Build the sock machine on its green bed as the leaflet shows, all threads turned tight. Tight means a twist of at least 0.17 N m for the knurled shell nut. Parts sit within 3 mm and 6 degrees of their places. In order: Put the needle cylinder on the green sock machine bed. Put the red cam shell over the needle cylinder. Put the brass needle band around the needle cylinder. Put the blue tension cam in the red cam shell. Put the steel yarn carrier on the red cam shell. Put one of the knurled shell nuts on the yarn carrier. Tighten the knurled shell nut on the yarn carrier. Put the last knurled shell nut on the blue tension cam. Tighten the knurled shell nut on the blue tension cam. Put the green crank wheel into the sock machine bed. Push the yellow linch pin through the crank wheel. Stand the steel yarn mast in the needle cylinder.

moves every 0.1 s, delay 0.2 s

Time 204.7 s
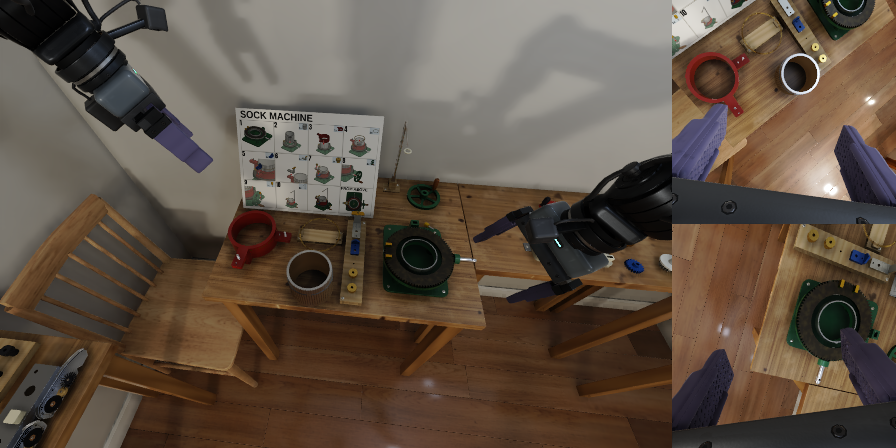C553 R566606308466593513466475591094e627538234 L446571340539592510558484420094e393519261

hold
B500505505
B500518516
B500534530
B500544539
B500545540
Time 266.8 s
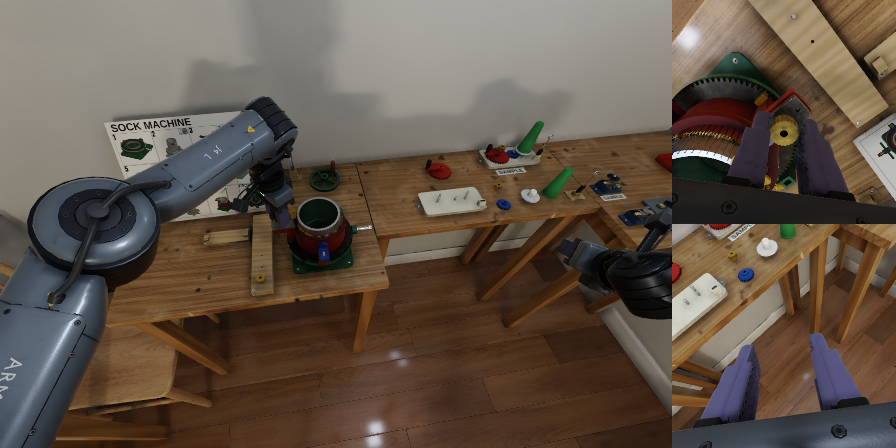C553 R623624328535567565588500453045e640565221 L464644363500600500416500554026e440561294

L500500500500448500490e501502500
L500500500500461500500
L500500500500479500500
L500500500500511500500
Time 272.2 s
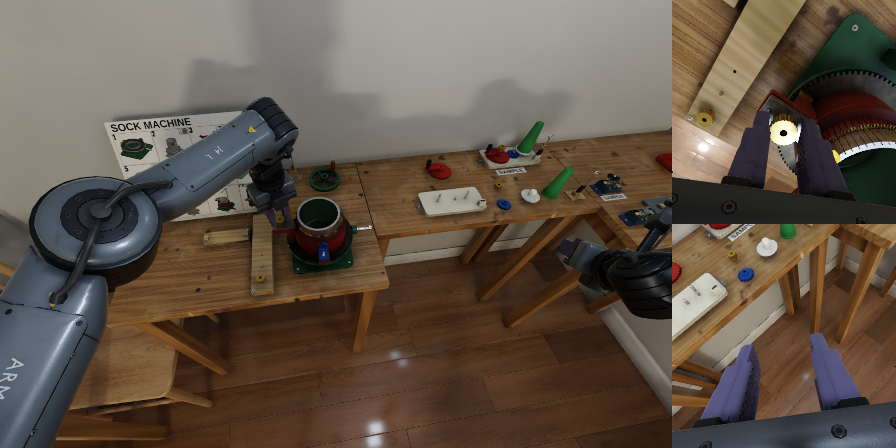C553 R623624328535567565588500453045e640565221 L464644363500600500570500571026e440562294

L500500500500446500500e499499500
L500500499500446500500e499500500
L499500500500445500500e499499500
L500501500500445500500e500500500
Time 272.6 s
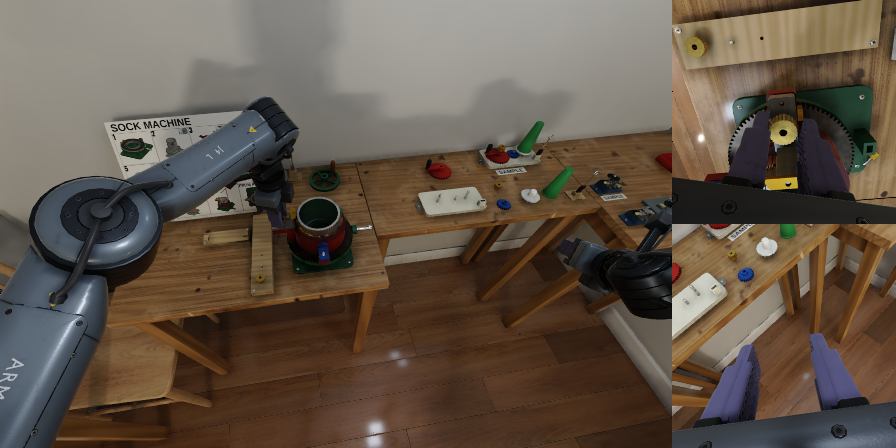C553 R623624328535567565588500453045e640565221 L464644363500600500494500600026e440561294

L500500500500446500500e501501500
L500500500500446500500e500500500
L500500500500445500500e500500500
L500500500500445500500e500500500
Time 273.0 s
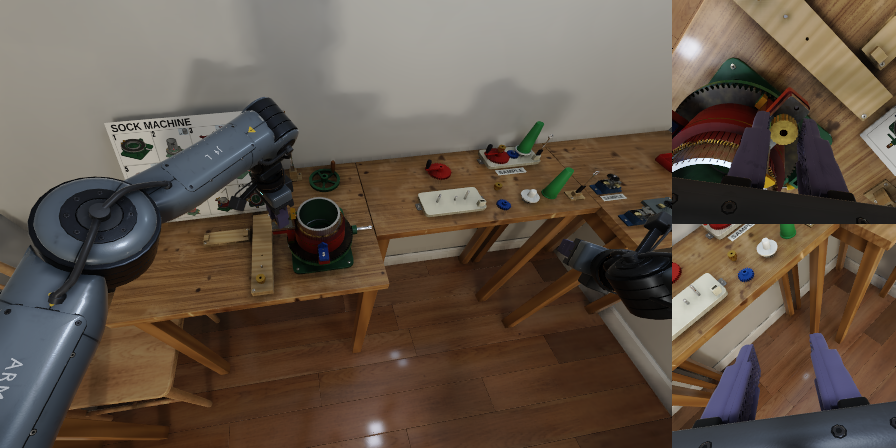C553 R623624328535567565588500453045e640565221 L464644363500600500422500562026e440561294

L500500500500448500490
L500500500500461500500e499502501
L500500500500479500500
L500499500500511500500
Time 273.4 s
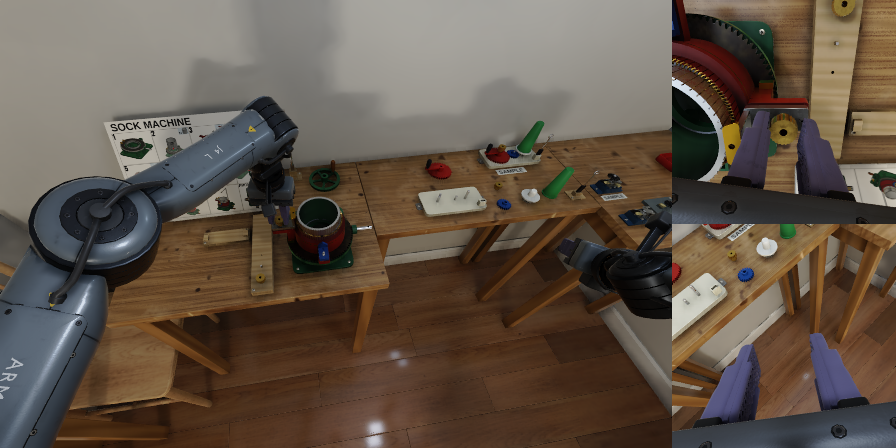C553 R623624328535567565588500453045e640565221 L464644363500600500402500483026e440562294

L500500500500540500500
L500500500500553500500
L500500500500555500492
L500500500500554500500
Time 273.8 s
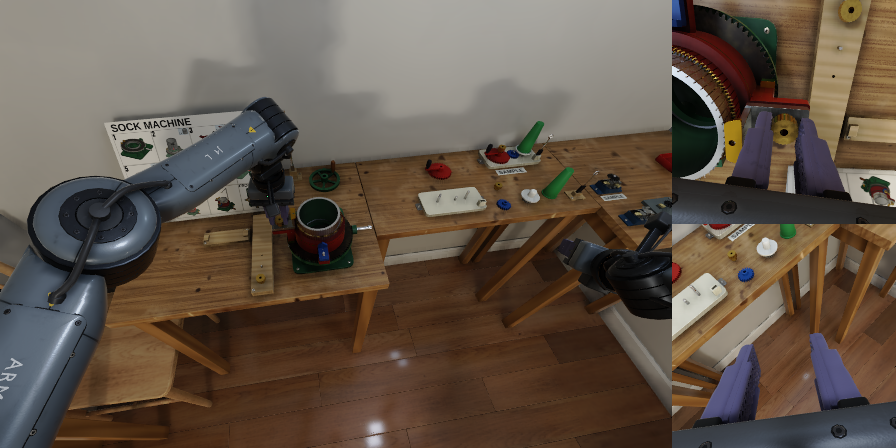C553 R623624328535567565588500453045e640565221 L464644363500600500401500517023e440559294

L500500500500554500500
L500500500500555500500e500499500
L500500500500555500500
L500500500499554500500e502501500
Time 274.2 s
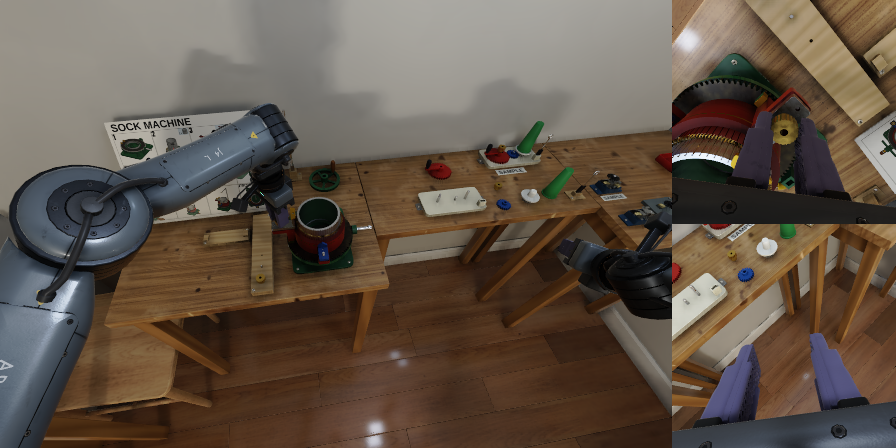C553 R623624328535567565588500453045e640565221 L464644363500600500447500585022e439557293

L500500500500554500500e502502500
L500500500500555500500e501501500
L500500500500555500500e501500500
L500500500500554500500e501500500
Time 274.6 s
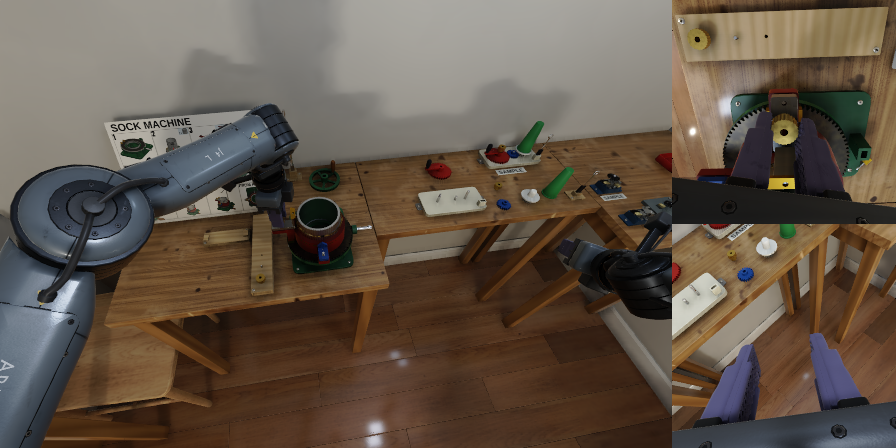C553 R623624328535567565588500453045e640565221 L464644363500600500527500596022e440556293

L500500500500554500500e501501500
L500499500500555500500e501501500
L500499500500555500500
L500499500500554500500e502500500
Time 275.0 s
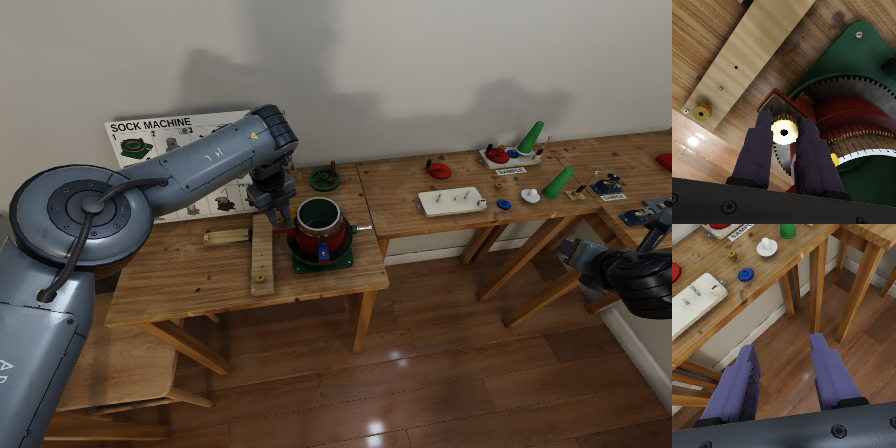C553 R623624328535567565588500453045e640565221 L464644363500600500590500544022e439556293

L500499500500554500500
L500499500500555500500e502501500
L500499500500555500500e503502500
L501499501500554500500e501500500
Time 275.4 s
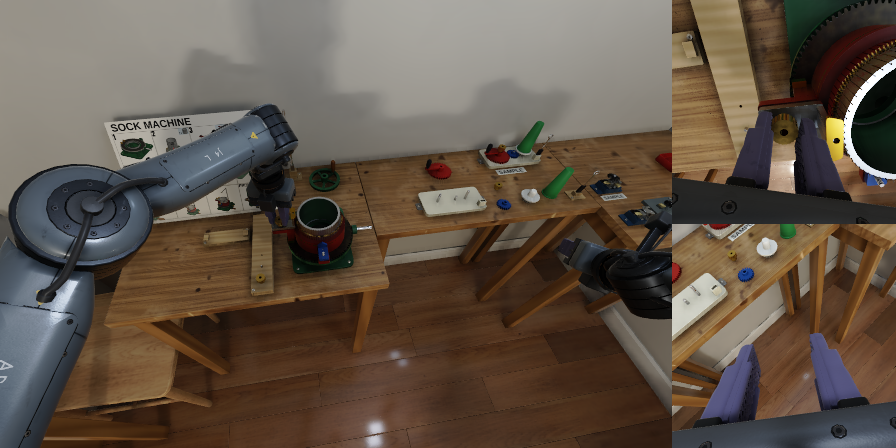C553 R623624328535567565588500453045e640565221 L464644363500600500593500463022e439556293

L501499501500555500500e502500500
L501499500500555500500e501500500
L500499500500554500500e499499500
L500499500500555500500
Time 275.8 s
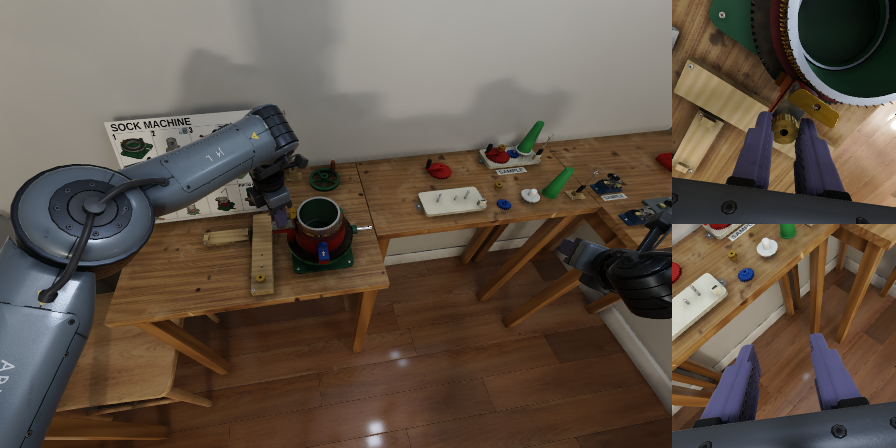C553 R623624328535567565588500453045e640565221 L464644363499600500535500406022e440556293

L500499500500552500510
L500499500500539500504
L500499500500525500500
L500499500500512500500
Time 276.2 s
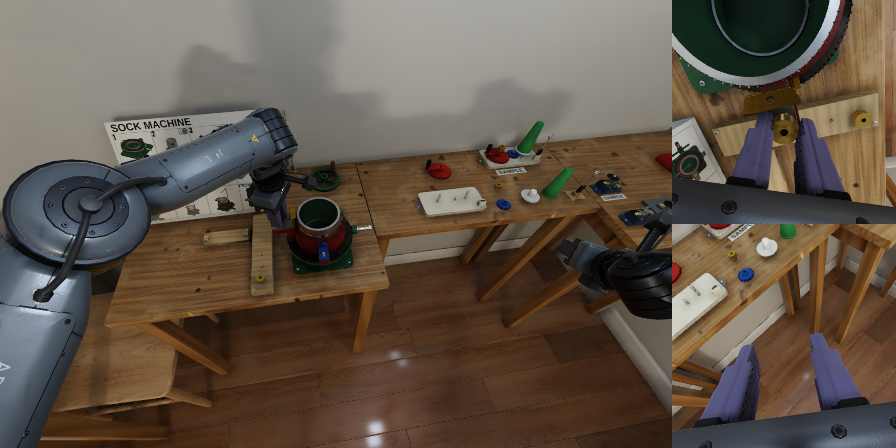C553 R623624328535567565588500453045e640565221 L464644363500600500458500409022e439553293

hold
hold
hold
hold
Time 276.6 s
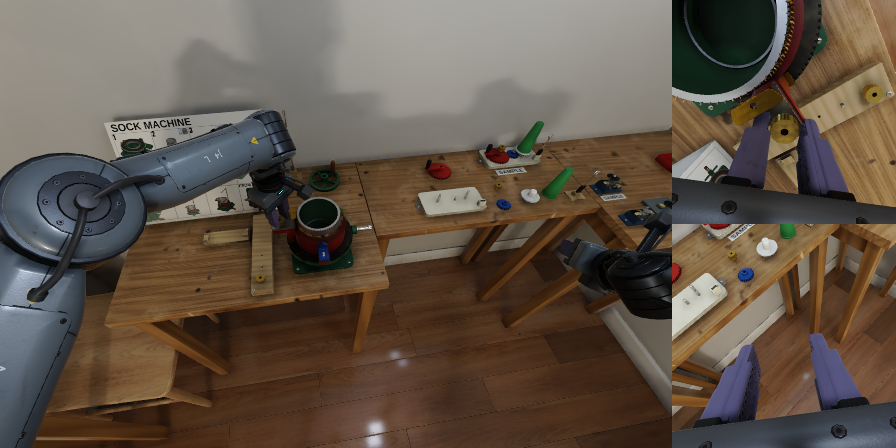C553 R623624328535567565588500453045e640565221 L464644363500600500444500417026e440552292

hold
L500500500500477500500e501510502
L500500500500454500500
L500501500500446500500
L500500500500446500500
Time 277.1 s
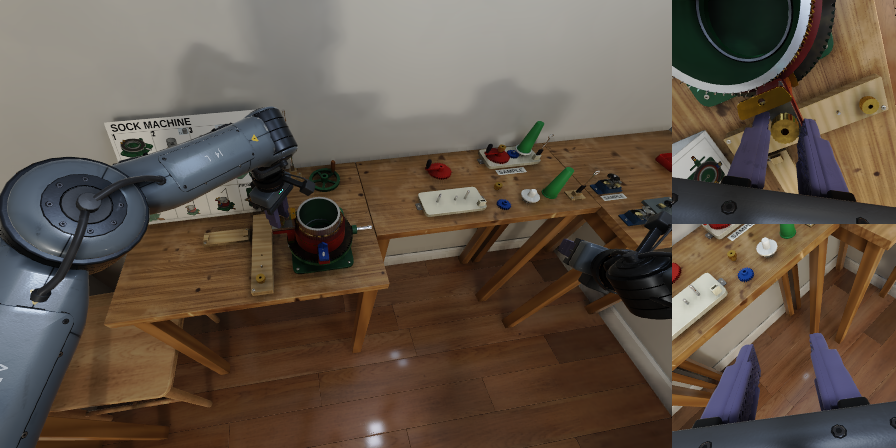C553 R623624328535567565588500453045e640565221 L464644363500600500476500403026e439555293

L500500500500446500500
L500500500500446500500
L500500500500445500500e504506500
L500500500500446500500e501501500
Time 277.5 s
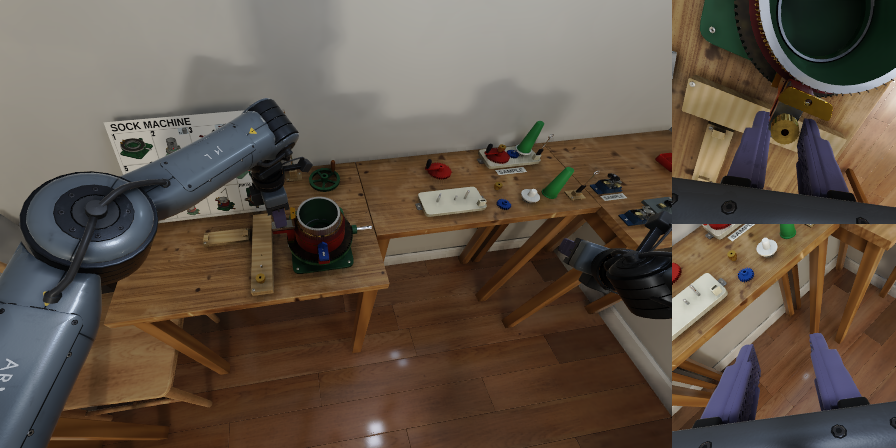C553 R623624328535567565588500453045e640565221 L464644363500600500564500423026e440560294

L500500500500446500500e500500500
L500500500500446500500e500500500
L501500500500446500500e500499500
L501500500500445500500e500499500
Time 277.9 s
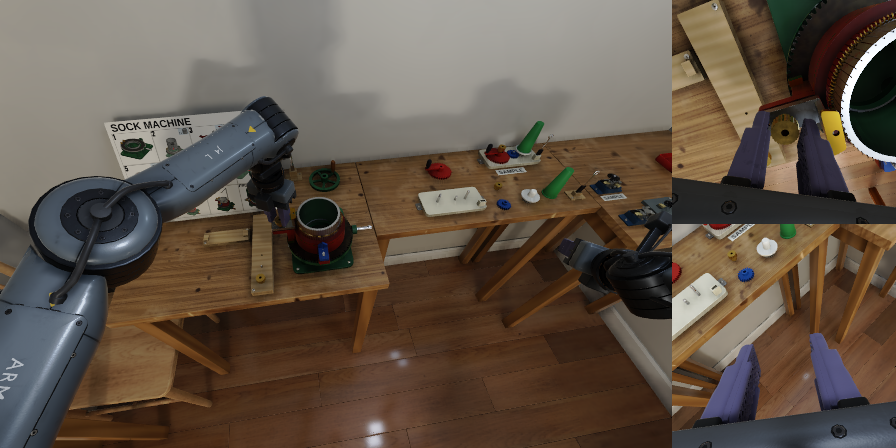C553 R623624328535567565588500453045e640565221 L464644363500600500599500485026e440561294

L500500500500445500500e499499500
L500500500500446500500
L499500500500446500500e502501499
L499500500500445500500e500497499
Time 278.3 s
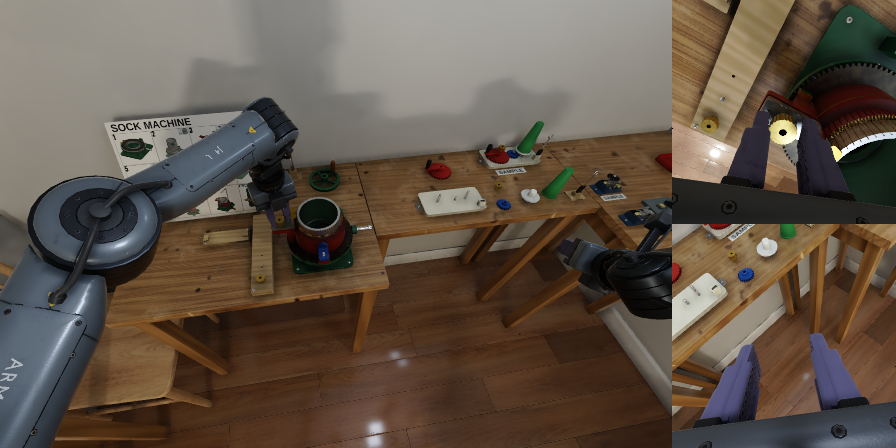C553 R623624328535567565588500453045e640565221 L464644363500600500577500564026e440561294

L500500500500445501500e500498500
L500501499500445500500e499501500
L500499500500446500500e500500500
L500500500500446500500e500501500
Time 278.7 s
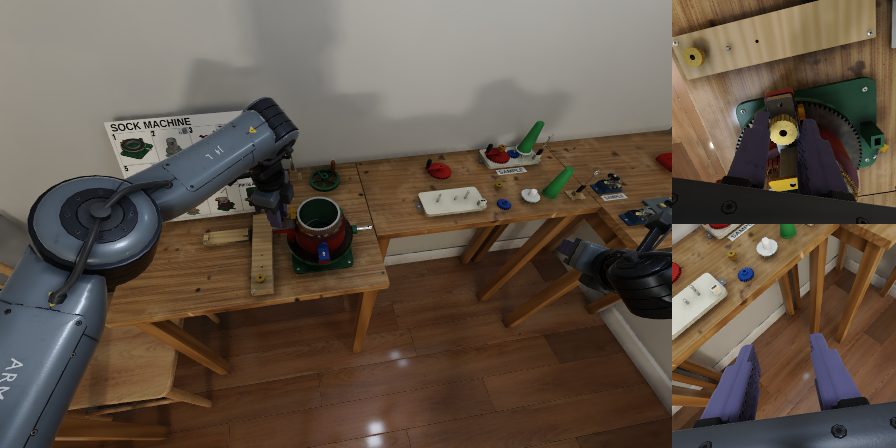C553 R623624328535567565588500453045e640565221 L464644363500600500504500600026e440561294

L501500500500446500500e501501500
L500500500500445500500e500499500
L500500500500445500500e500500500
L500500500500445500500e500500500
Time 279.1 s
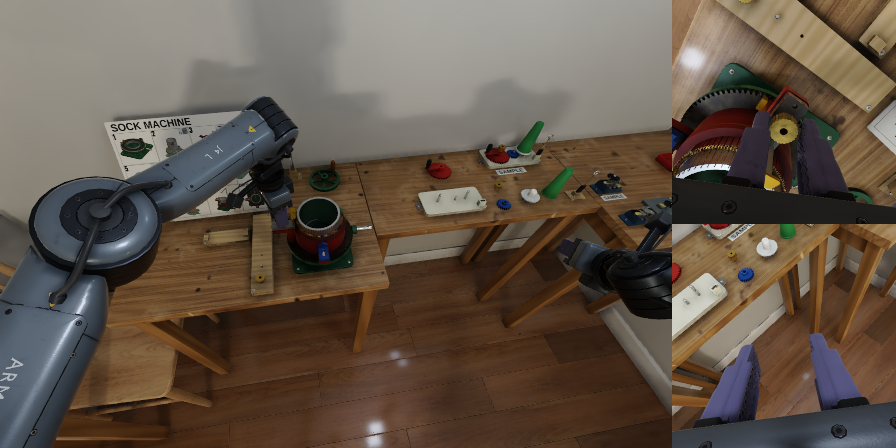C553 R623624328535567565588500453045e640565221 L464644363500600500429500570026e440561294

L500500500500446500500e500500500
L500500500500449500490e500500500
L500500500500461500500
L500500500500479500500
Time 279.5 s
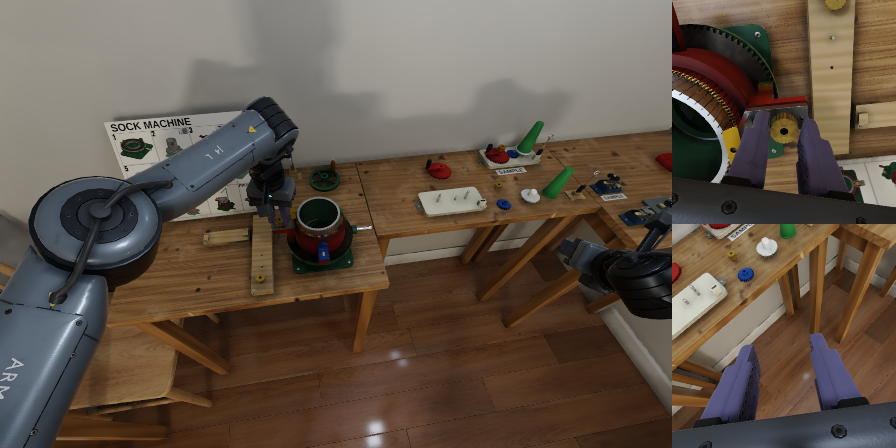C553 R623624328535567565588500453045e640565221 L464644363500600500400500495026e440561294

L500500500500511500500
L500500500500540500500
L500500500500552500500
L500500500500555500493e498486498
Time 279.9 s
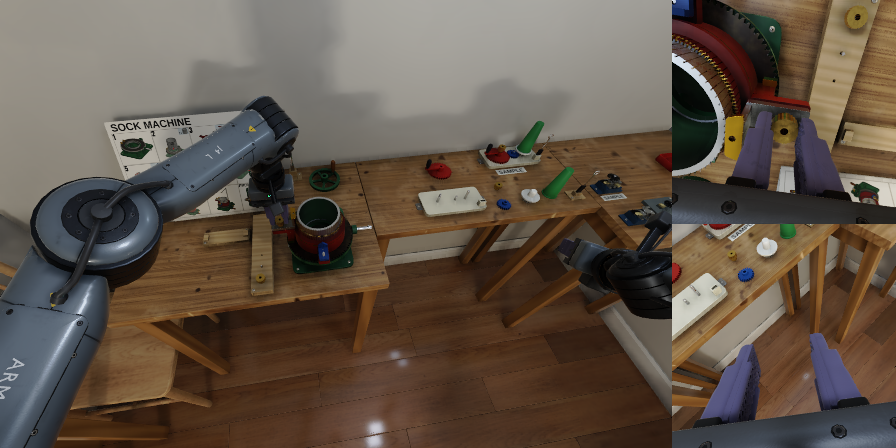C553 R623624328535567565588500453045e640565221 L464644363500600500400500507022e440560294

L500500500500555500504
L500500500500554500500e501494499
L500500500500554500500e501500500
L499500500500554500500e501501500
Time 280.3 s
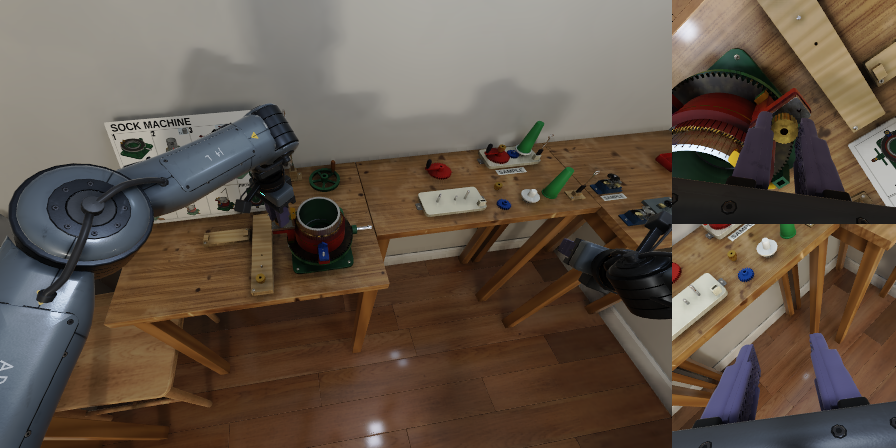C553 R623624328535567565588500453045e640565221 L464644363500600500438500579022e440556293

L499500500500555500500e501501500
L499500500500555500500e500504501
L499500500500554500500
L500500500500554500500e500499500
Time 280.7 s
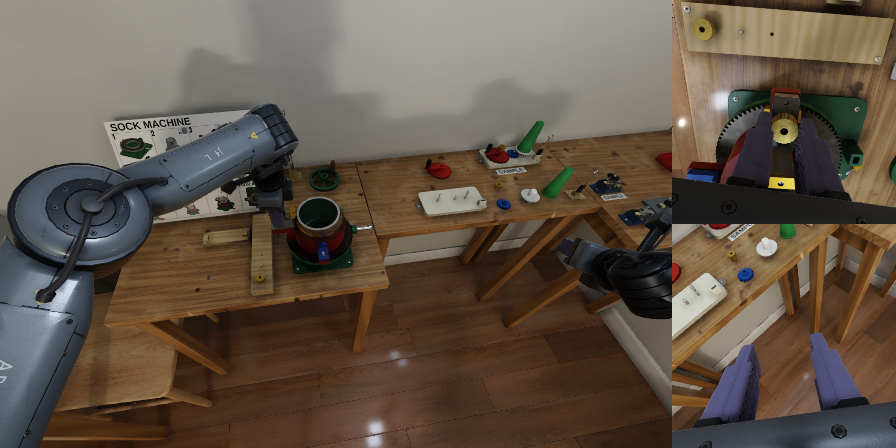C553 R623624328535567565588500453045e640565221 L464644363500600500517500598022e439557293

L500500500500555500500e501502500
L500500500500555500500e501501500
L500500501500555500500e501500500
L500500501500555500500e501500500
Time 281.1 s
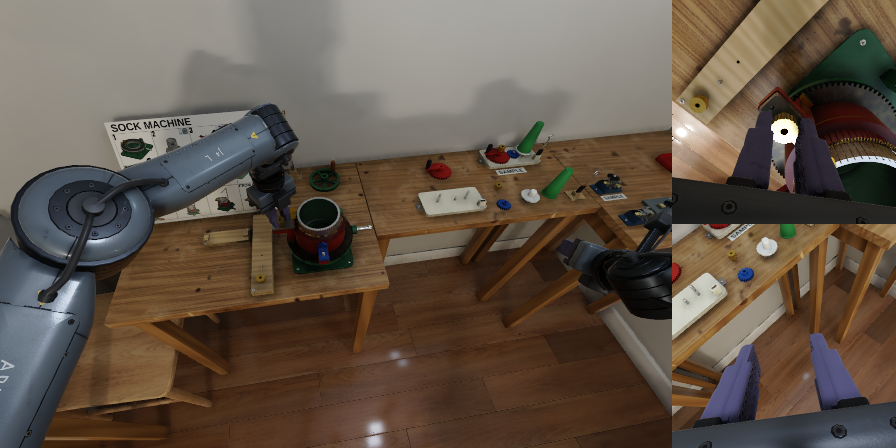C553 R623624328535567565588500453045e640565221 L464644363500600500585500553022e439557293

L500500500500554500500e500500500
L500500500500554500500e500500500
L500499500500555500500e500499500
L500499500500555500500e500500500
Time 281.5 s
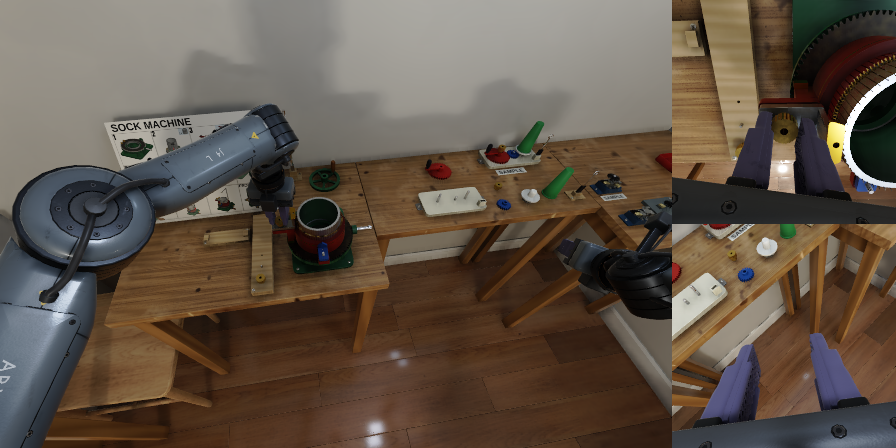C553 R623624328535567565588500453045e640565221 L464644363500600500596500473022e440557293

L501499501500555500500e500500500
L501499501500554500500e500500500
L501499500500554500500e500500500
L501499500500555500500e499500500
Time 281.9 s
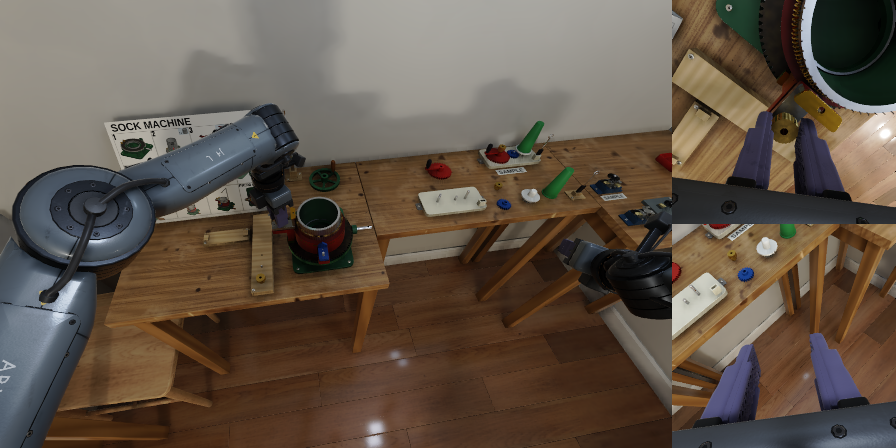C553 R623624328535567565588500453045e640565221 L464644363499600500545500410022e440557293

L500499500500555499500
L500499500500553499510
L500499500500540500504
L500499500500524500500
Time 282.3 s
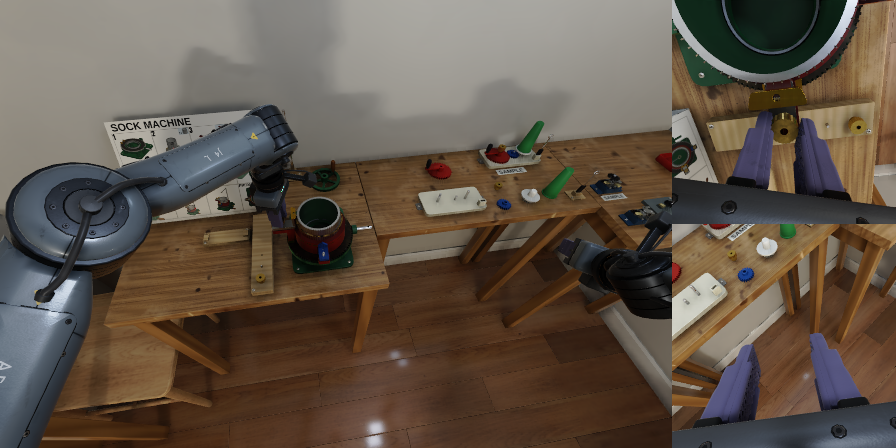C553 R623624328535567565588500453045e640565221 L464644363500600500464500407022e439554293

L500499500500511500500
hold
hold
L500501500500500500500
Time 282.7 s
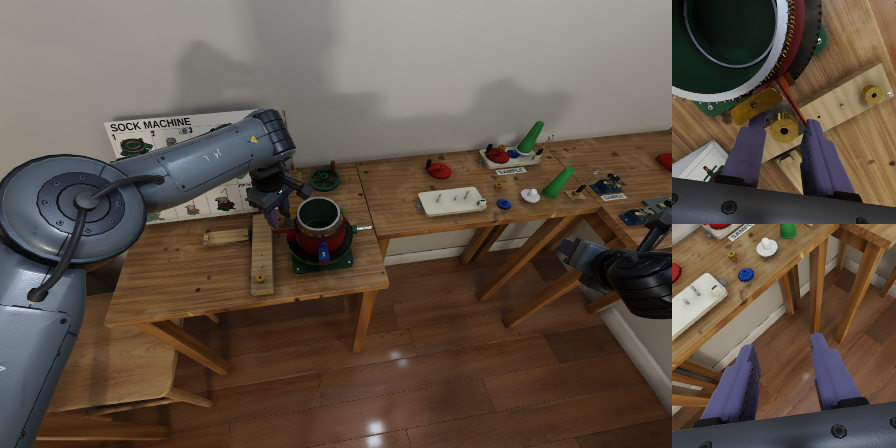C553 R623624328535567565588500453045e640565221 L464644363500600500444500417026e439552292

hold
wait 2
L500500500500477500500
L500500500500454500500
L500500500500446500500
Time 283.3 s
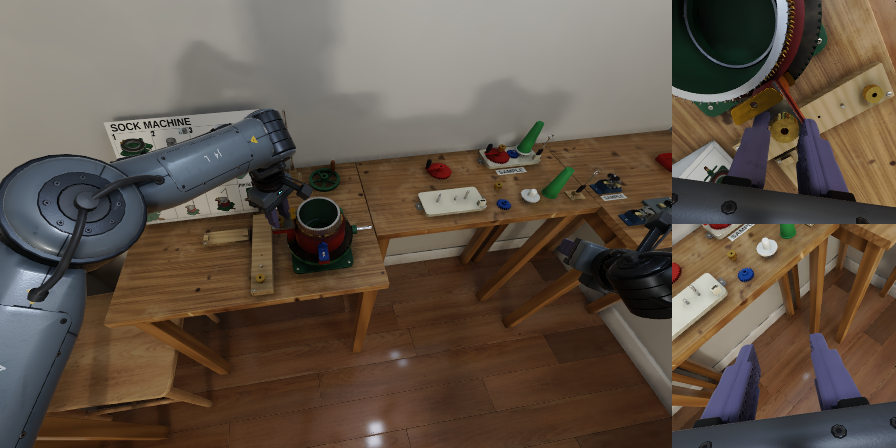C553 R623624328535567565588500453045e640565221 L464644363500600500448500415026e439553293

L500500500500446500500
L500500500500446500500
L500500500499445500500
L500500500500446500500e504506500
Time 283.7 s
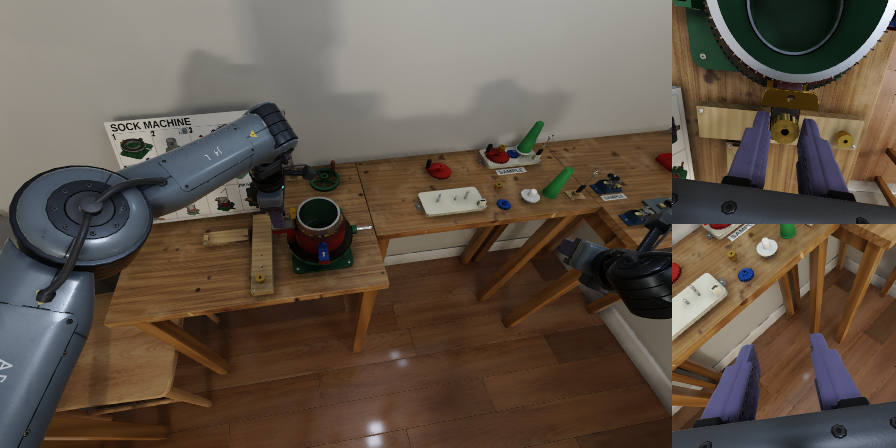C553 R623624328535567565588500453045e640565221 L464644363500600500527500404026e439559294

L500500500500446501500
L499500500500446500500e500502500
L501500499500446500500e498497500
L500499500500445500500e499498500
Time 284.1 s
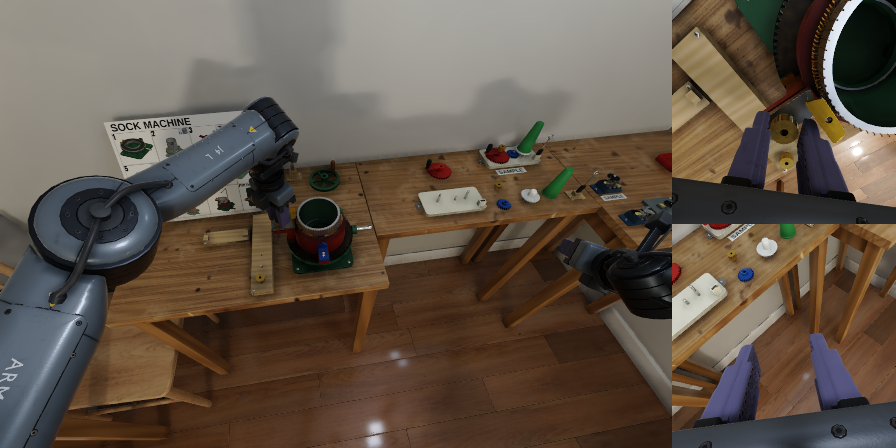C553 R623624328535567565588500453045e640565221 L464644363500600500590500456026e441561294

L501500500500445500500e500499500
L500501500500446500500e499500500
L500500500500446500500e500501500
L499500500500445500500e499501500
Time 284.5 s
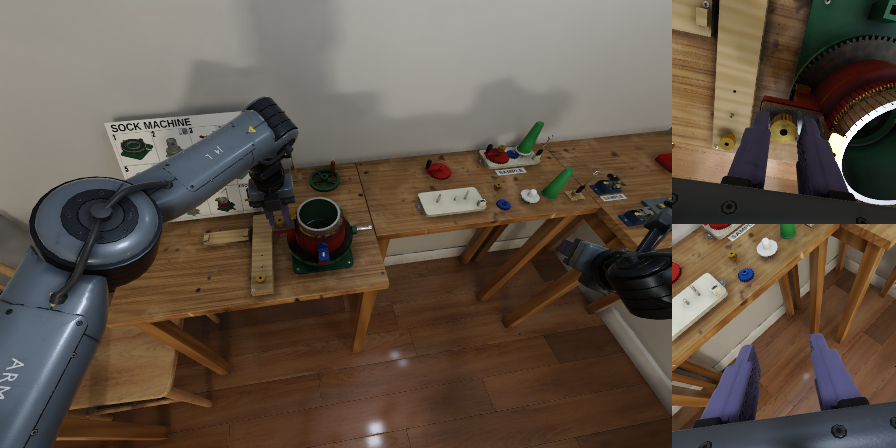C553 R623624328535567565588499453045e640565221 L464644363500600500593500537026e440561294

L500500500500446500500e499500500
L500500500500446500500e502499499
L500500500500445500500e502499499
L500500500500445500500e500501500
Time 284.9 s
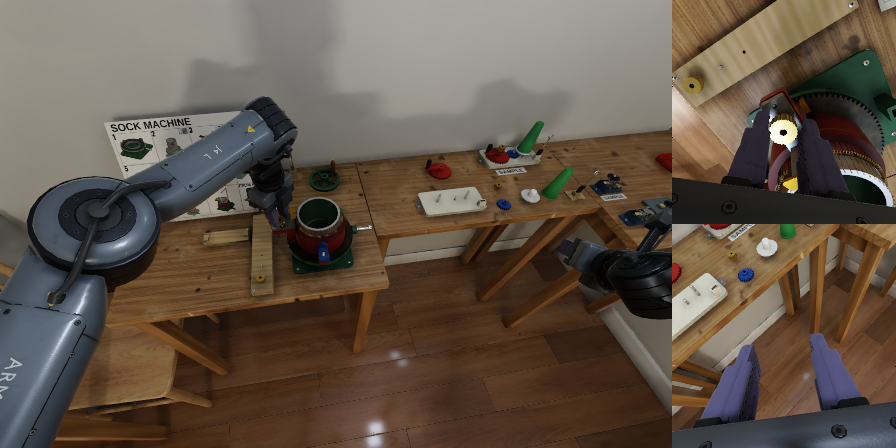C553 R623624328535567565588500453045e640565221 L464644363500600500535500594026e440561294

L500500500500445500500e500501500
L500500499500446500500e499501500
L500500500500446500500e499499500
L500501500500446500500e502499499
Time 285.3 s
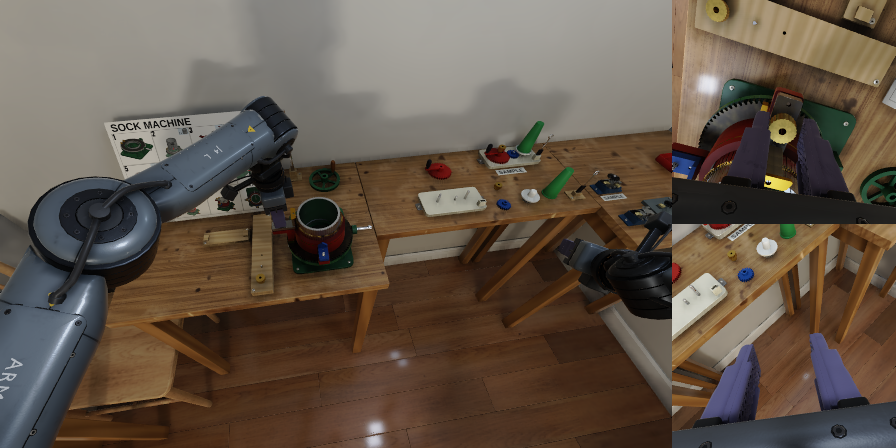C553 R623624328535567565588500453045e640565221 L464644363500600500453500588026e440561294

L500500500500445500500e500501500
L500499500500445500500e499499500
L499500500500448500490
L500500500500461500500e501502500
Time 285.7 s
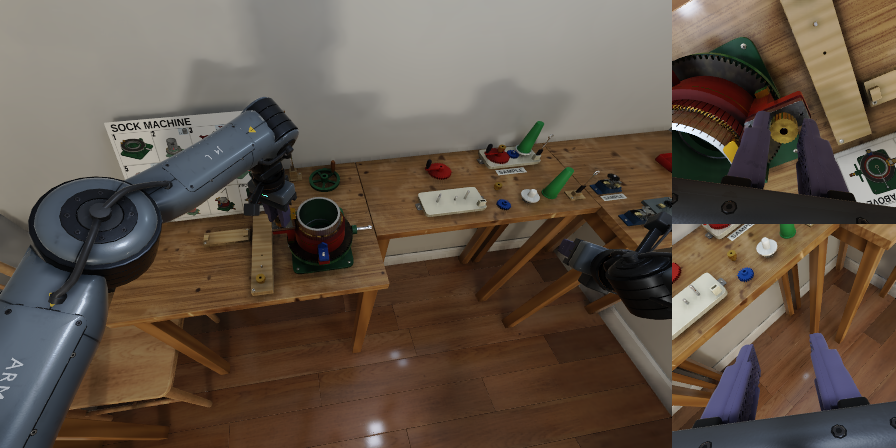C553 R623624328535567565588500453045e640565221 L464644363500600500403500525026e440561294

L500500500500479500500
L501499500500511500500
L500499500500540500500
L500499500500553500500
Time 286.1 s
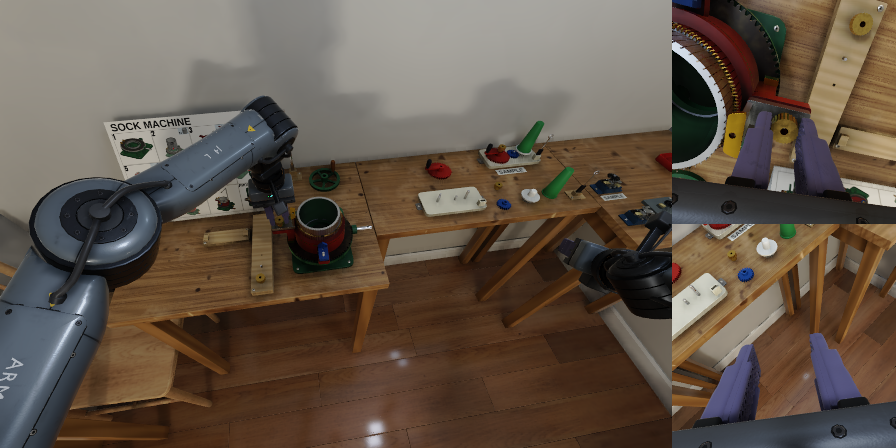C553 R623624328535567565588500453045e640565221 L464644363500600500402500480023e440561294

L500499500500555500493
L500499500500554500500
L500499500500554500500
L500499500500555500500e500498500
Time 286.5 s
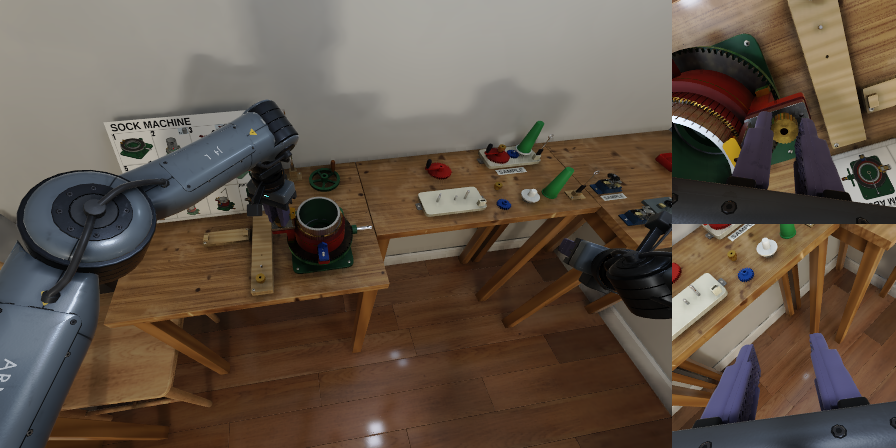C553 R623624328535567565588500453045e640565221 L464644363500600500417500556022e439557293

L500499500500555500500
L500499501500554500500e502501500
L500499501500554500500e502502500
L500499500500555500500e501501500
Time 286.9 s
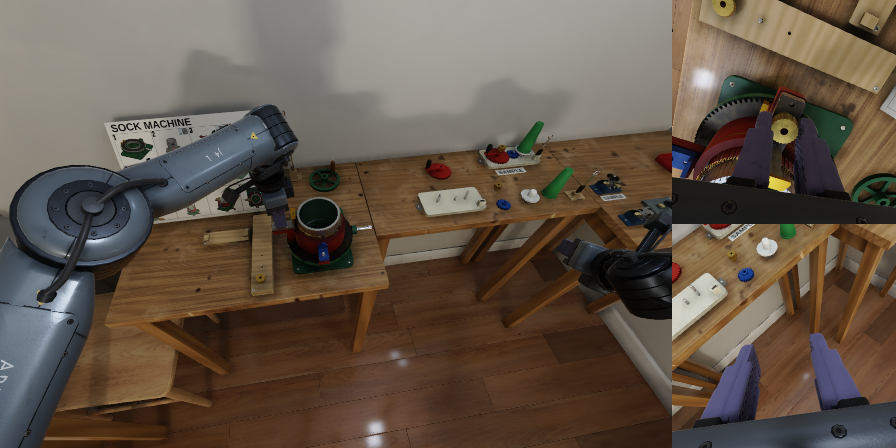C553 R623624328535567565588500453045e640566221 L464644363500600500486500599022e439557293

L500499500500555500500e501500500
L500499500500554500500e501500500
L500499500500554500500e501500500
L500499500500555500500e500500500
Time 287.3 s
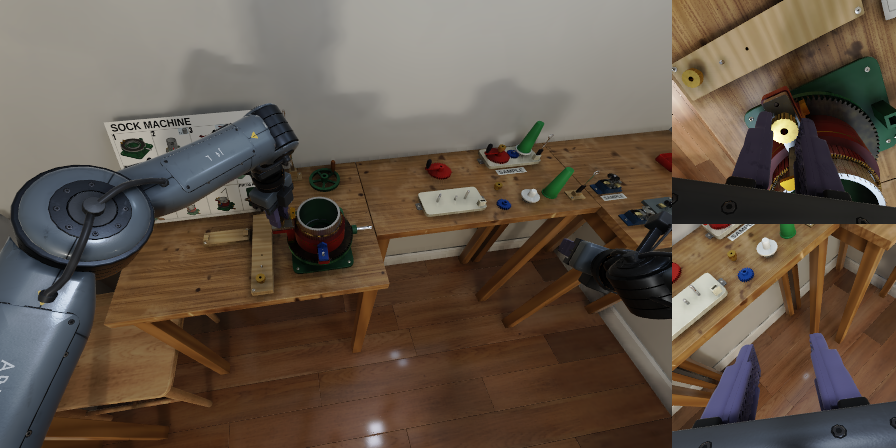C553 R623624328535567565588500453045e640565221 L464644363500600500564500577022e440557293

L500499500500555500500e501500500
L500499500500554500500e501500500
L500499500500555500500
L500499500500555500500e503497499
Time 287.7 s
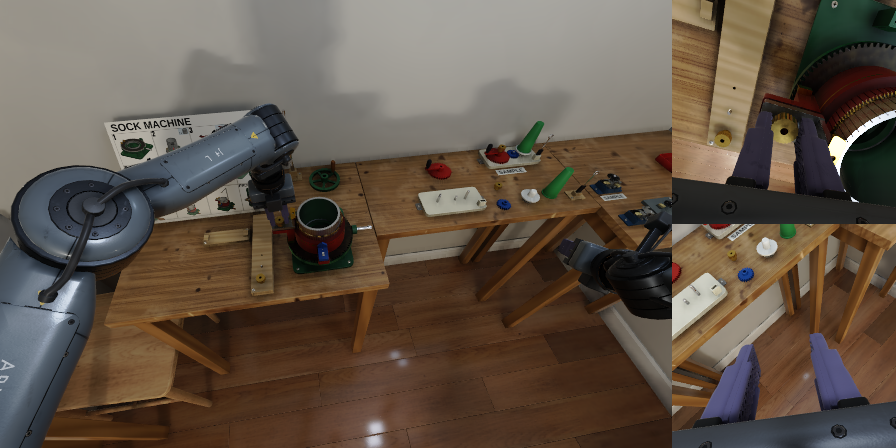C553 R623624328535567565588500453045e640565221 L464644363500600500600500494022e439557293

L501499500500555500500e502502500
L501499500500554500500e502501500
L501499501500554500500e501499500
L500499501500555500500e501500500
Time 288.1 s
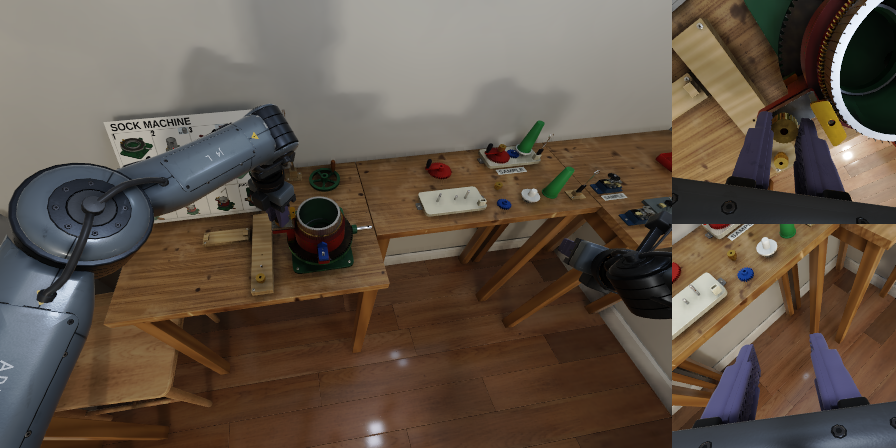C553 R623624328535567565588500453045e640565221 L464644363500600500570500428022e440556293

L500499500500555500500e500500500
L501499500500555500500
L501499500500552499510
L500499500500539500504
